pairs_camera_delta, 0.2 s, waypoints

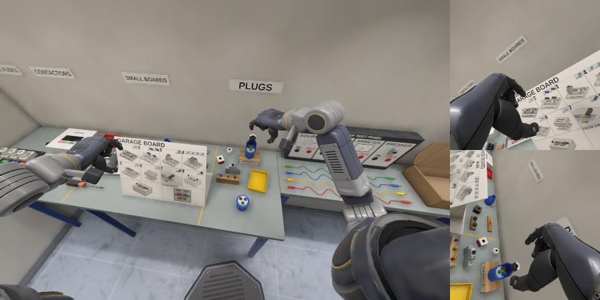R 136 -60 584, -4 38 92, -75 -62 22, 46, tips 15 5 124, 15 89 125, 6 44 74, -10 41 66, -22 40 59. L -345 26 487, -1 33 94, 0 94 -33, 38, tips 15 -11 124, 15 -83 126, 7 -44 74, -10 -40 66, -21 -39 59. Base. Camera 725, 0 -67 -74

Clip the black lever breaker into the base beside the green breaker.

R: position x=-20 y=+21 z=+37 rotation rx=+0.4 ry=-3.4 rz=-6.4 grip=-1 thumb thumb_x=+0 thumb_y=+0 thumb_z=+0 index index_x=+0 index_y=-1 index_z=+0 middle middle_x=+0 middle_y=+0 middle_z=+0 ring ring_x=+0 ring_y=+0 ring_z=-1 little little_x=+0 little_y=+0 little_z=-1 | L: position x=+1 y=+0 z=+0 rotation rx=-0.1 ry=-0.1 rz=-0.1 grip=+1 thumb thumb_x=-1 thumb_y=+1 thumb_z=+0 index index_x=+0 index_y=+0 index_z=+0 middle middle_x=+0 middle_y=+0 middle_z=-1 ring ring_x=+0 ring_y=-1 ring_z=+0 little little_x=+0 little_y=+0 little_z=+0 | base forward=+0 left=-1 turn_left=+0.0
